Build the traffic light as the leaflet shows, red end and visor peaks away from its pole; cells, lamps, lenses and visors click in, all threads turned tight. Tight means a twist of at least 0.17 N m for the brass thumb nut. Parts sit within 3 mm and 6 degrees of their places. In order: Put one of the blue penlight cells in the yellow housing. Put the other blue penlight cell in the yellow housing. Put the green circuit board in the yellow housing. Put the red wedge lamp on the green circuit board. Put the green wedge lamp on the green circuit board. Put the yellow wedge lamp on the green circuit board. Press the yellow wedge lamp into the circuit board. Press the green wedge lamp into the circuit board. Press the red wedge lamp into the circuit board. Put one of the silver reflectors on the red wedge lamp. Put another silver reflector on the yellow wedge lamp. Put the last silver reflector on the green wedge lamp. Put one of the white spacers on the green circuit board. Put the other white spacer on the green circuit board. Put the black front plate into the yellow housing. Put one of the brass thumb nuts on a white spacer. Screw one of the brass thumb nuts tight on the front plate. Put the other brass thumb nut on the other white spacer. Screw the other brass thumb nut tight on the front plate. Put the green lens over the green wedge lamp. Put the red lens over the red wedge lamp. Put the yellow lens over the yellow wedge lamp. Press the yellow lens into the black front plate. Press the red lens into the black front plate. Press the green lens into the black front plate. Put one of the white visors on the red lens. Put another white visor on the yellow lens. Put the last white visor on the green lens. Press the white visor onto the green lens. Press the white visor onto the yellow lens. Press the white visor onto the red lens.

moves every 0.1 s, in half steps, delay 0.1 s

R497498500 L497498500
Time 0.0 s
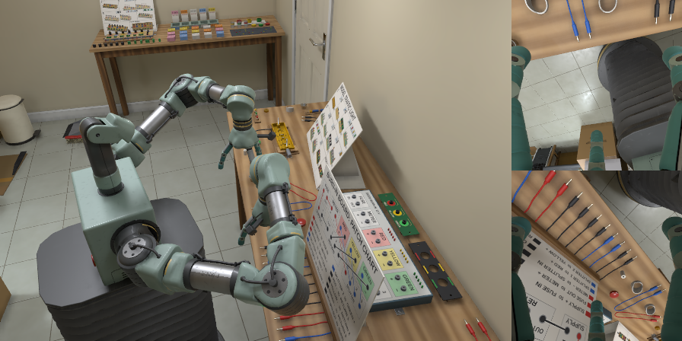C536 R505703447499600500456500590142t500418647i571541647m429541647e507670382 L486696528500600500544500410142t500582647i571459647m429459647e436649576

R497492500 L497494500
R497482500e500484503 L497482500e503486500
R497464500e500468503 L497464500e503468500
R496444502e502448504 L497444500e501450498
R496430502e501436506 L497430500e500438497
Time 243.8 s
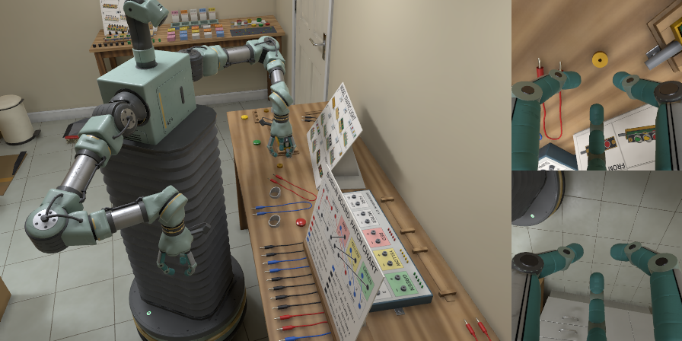C536 R439728450497600499490499400035t500475647i522513647m478513647e374665428 L520734605500600500505500600041t500529647i525486646m475486646e507649669

hold
hold
hold
hold
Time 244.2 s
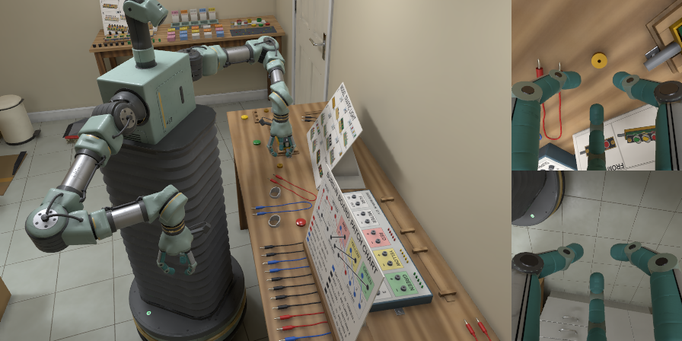C536 R439728450497600499490499400035t500475647i522513647m478513647e374666428 L520734605500600500505500600041t500529647i525486646m475486646e507649670

hold
L493512510
L489526517500498500500t500499500m501500500
L486540522
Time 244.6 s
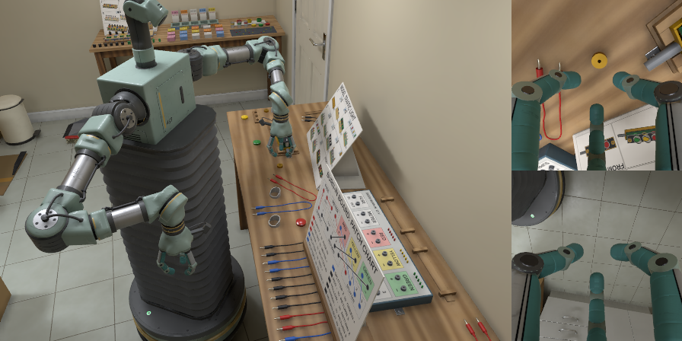C536 R439728450497600499490499400035t500475647i522513647m478513647e374665428 L520734605500600500505500600041t500529647i525486646m475486646e507649670

L484542523500496500500
L488532519
hold
hold
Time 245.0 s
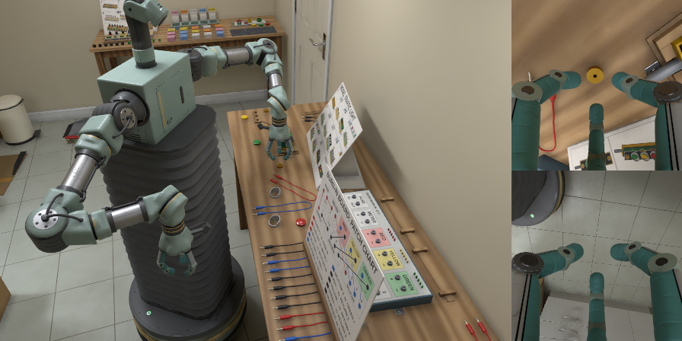C536 R439728450497600499490498400035t500475647i522513647m478513647e374665428 L518740608500600500503500600040t500528646i525486646m476486646e505652671

hold
hold
hold
L501512496
L502524491
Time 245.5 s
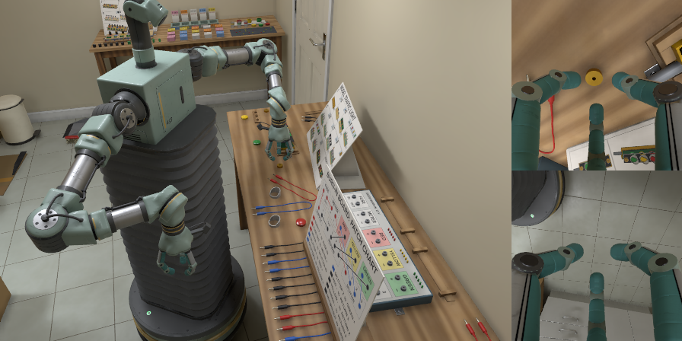C536 R439728450497600499490499400035t500475647i522513647m478513647e374665428 L518741609500600500503500600040t500528646i525486646m476486646e505653672

L503538490
L503542492
L501544496
L498540499
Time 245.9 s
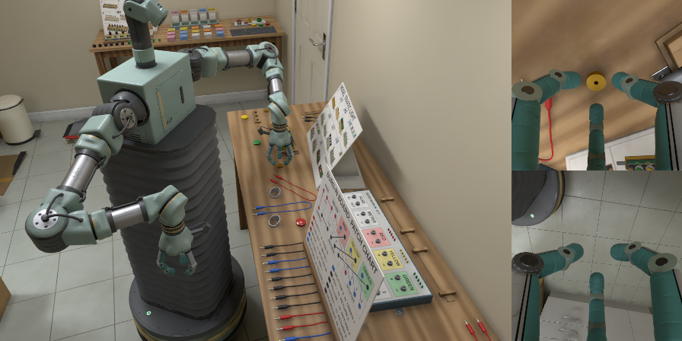C536 R439728450497600499490499400035t500475647i522513647m478513647e374666428 L518747607500600500503500600040t500528646i525486646m476486646e506655669

L497528500
hold
hold
L499500502
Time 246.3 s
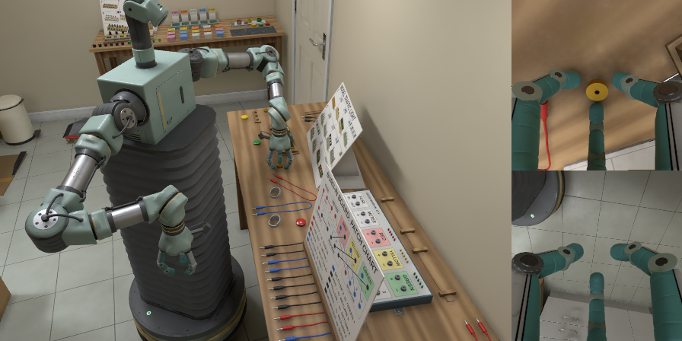C536 R439728450497600499490499400035t500475647i522513647m478513647e374665428 L518751607500600500503500600040t500528646i525486646m476486646e507658668

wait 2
Lt500495500i496502500m504503500
hold
Lt500495500i496502500m504503500
Lt500495500i496502500m504502500
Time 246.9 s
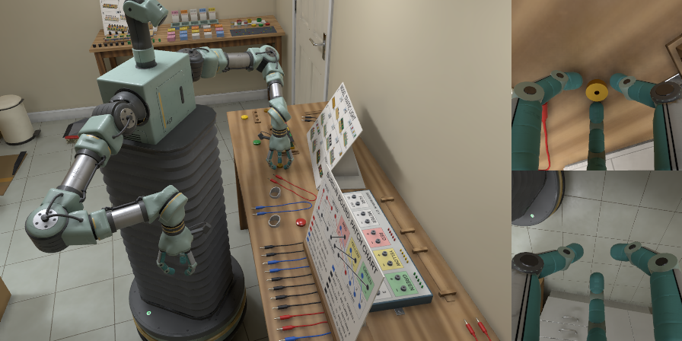C536 R439728450497600499490499400035t500475647i522513647m478513647e374665428 L518751607500600500503500600034t500524646i522487646m478487647e507658668

Lt500495500i496502500m504502500
Lt500495500i496502500m504502500
Lt500495500i496502500m504502500
Lt500495500i496502500m504503500
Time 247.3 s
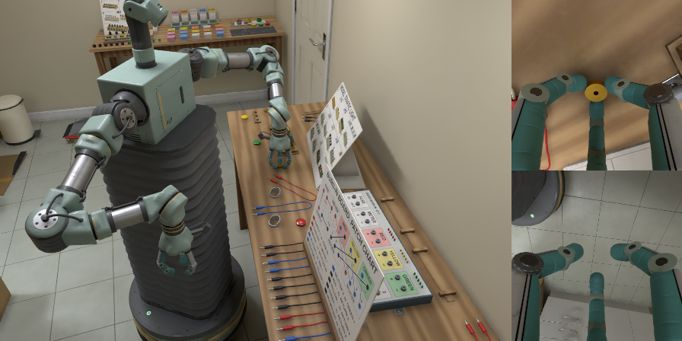C536 R439728450497600499490499400035t500475647i522513647m478513647e374665428 L518751607500600500503500600023t500518647i518490646m483490647e507658668

Lt500499499i498501499m502501499
Lt500496498i494504497m506504497
Lt500493496i490506495m510506494
Lt500491496i490506495m511507494
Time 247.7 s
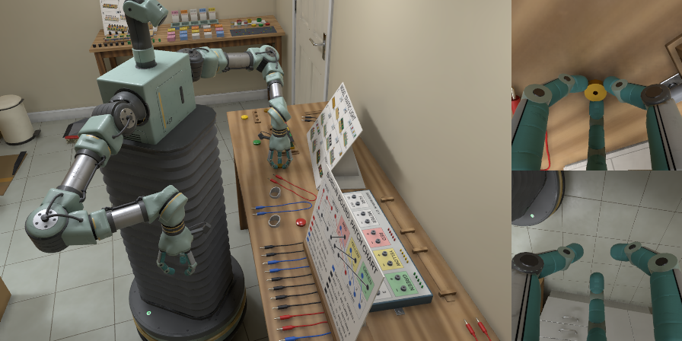C536 R439728450497600499490499400035t500475647i522513647m478513647e374665428 L518751607500600500503500600021t500517647i517490647m484490647e507658668

Li490506495
Lm510506495
L497488500
L499472502
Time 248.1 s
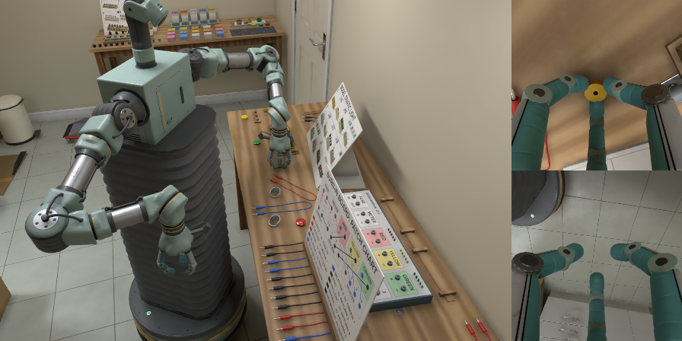C536 R439728450497600499490499400035t500475647i522513647m478513647e374665428 L518751607500600500503500600019t500516646i516491646m484491646e507658668

L503450512500494500500e495468516
L507432533500480500500
L515422559500462500500
L519422583500446500500
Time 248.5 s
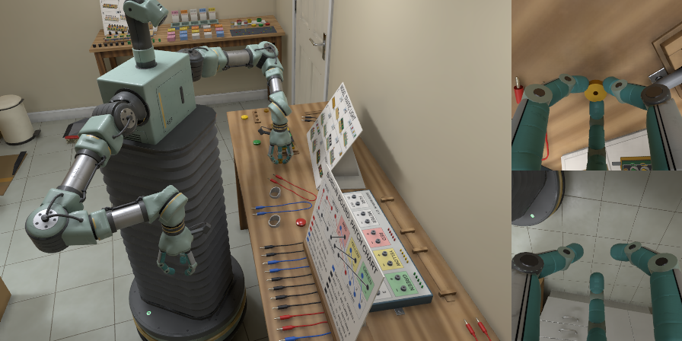C536 R439728450497600499490499400035t500475647i522513647m478513647e374665428 L519745609500600500498500600019t500516646i516491646m484491646e506655670

L526424598500438500500
L528426608500432500500
L530428609500432500500
L528432608500432500500
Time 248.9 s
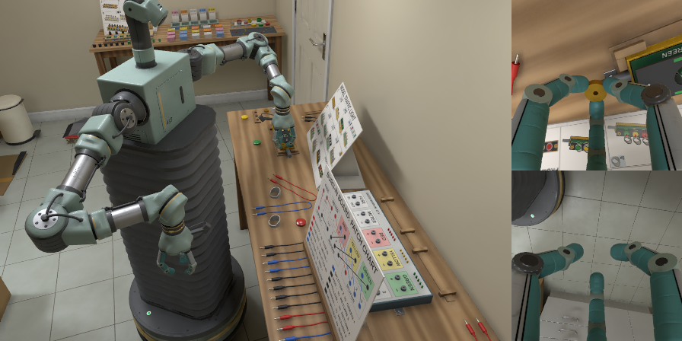C536 R439728450497600499490498400035t500475647i522513647m478513647e374665428 L523733624500600500467500594019t500516646i516491646m484491646e496649681

L523452591500442500500
L516484568500456500500
L509508540500474500500
hold
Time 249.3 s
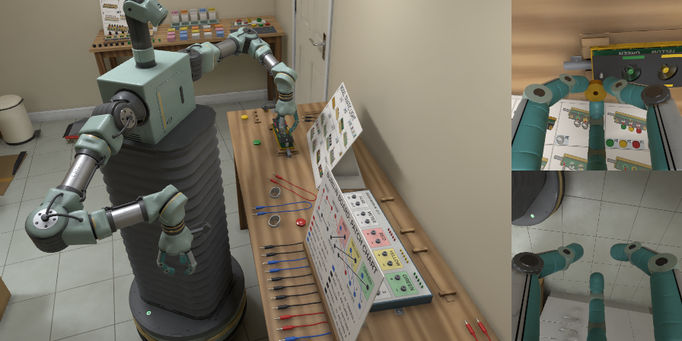C536 R439728450497600499490498400035t500475647i522513647m478513647e374666428 L527727637500600500441500581019t500516646i516491646m484491646e486645690

hold
hold
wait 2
L498512499
L500526497500500503500
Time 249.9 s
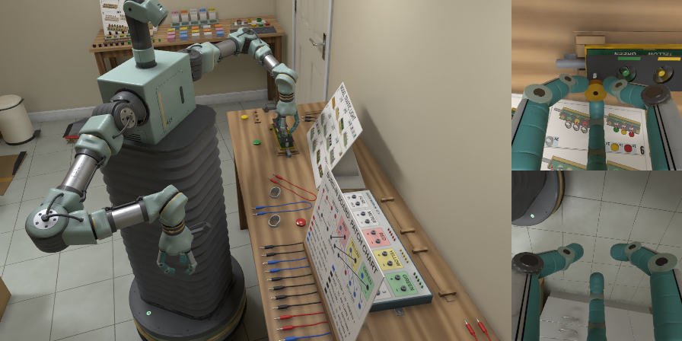C536 R439728450497600499490498400035t500475647i522513647m478513647e374666428 L527729639500600500438500578019t500516646i516491646m484491646e485645690

L500536497
L498536499
L500532500
L499526502
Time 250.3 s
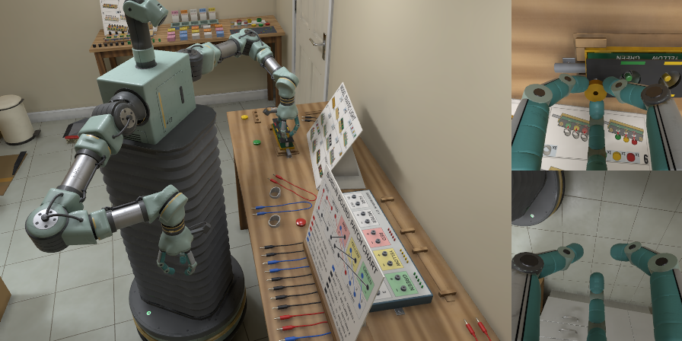C536 R439728450497600499490498400035t500475647i522513647m478513647e374666428 L527733638499600500438499578019t500516646i516491646m484491646e487647689

L497518500
hold
hold
hold
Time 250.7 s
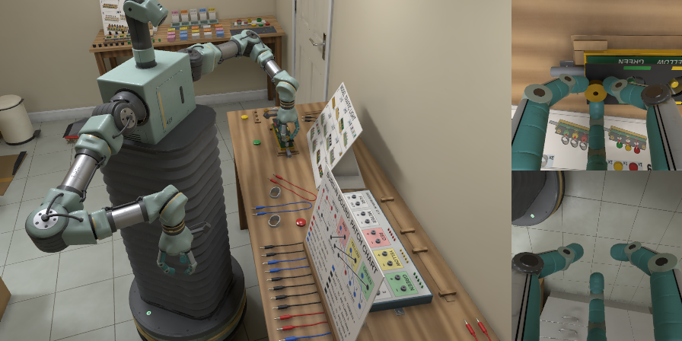C536 R439728450497600499490498400035t500475647i522513647m478513647e374666428 L527737638499600500438499578019t500516646i516491646m484491646e488648688

L497500500500512500500
L499500502500526500500
L499500502499552502500
L499500502497578500500e505496496
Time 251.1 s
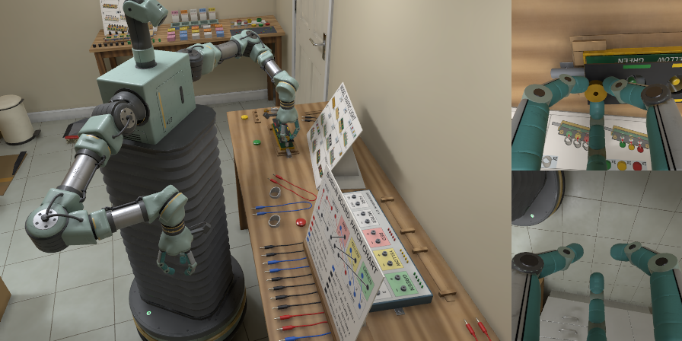C536 R439728450497600499490498400035t500475647i522513647m478513647e374666428 L527737638499600500443499582019t500516646i516490646m484491646e488648688

L500500500497610500500
L500500500498634499500
L500500500498650499500
L500500500498658499500
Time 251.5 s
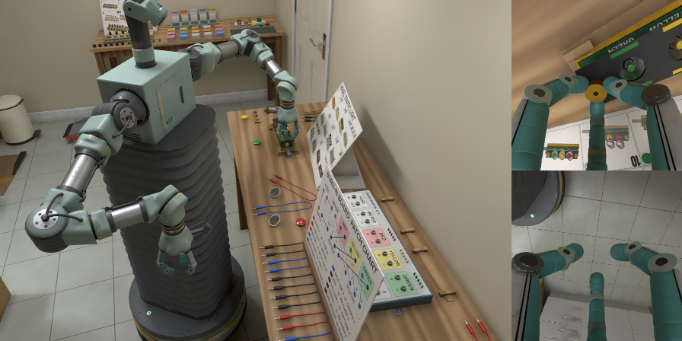C536 R439728450497600499490498400035t500475647i522513647m478513647e374666428 L528737638499600500494500600019t500516646i516490646m484492646e488647688

L500500500497660500500i491507495m510504496e509494495
L500500500497662500500
L500500500497662500500
L500500500497662500500
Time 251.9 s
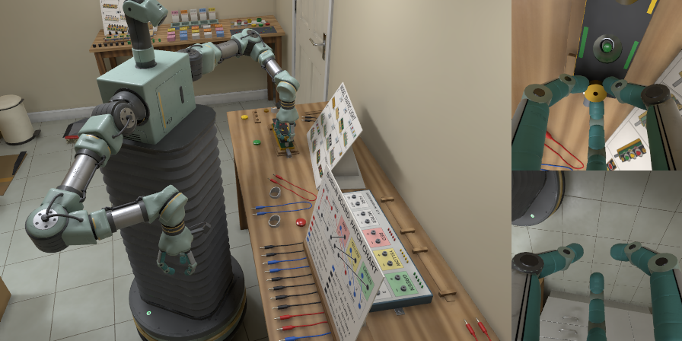C536 R439728450497600499490499400035t500475647i522513647m478513647e374666428 L528737638498600500569501573019t500516646i516491646m484491646e489646687

L498500499498662499500
L498500499498662499500e509492495
L498500499497662498500
L498500499497662500500
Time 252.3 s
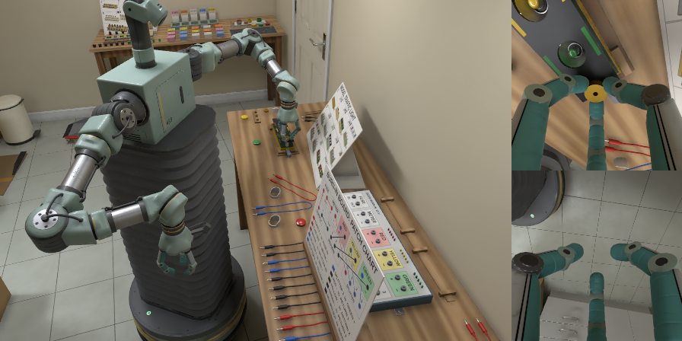C536 R439728450497600499490498400035t500475647i522513647m478513647e374666428 L528737638498600500600502498019t500516646i516491646m484491646e490646687

L498500499497662500500
L498500499497662500500
L497500500497662500500e509492495
L496500499497662500500
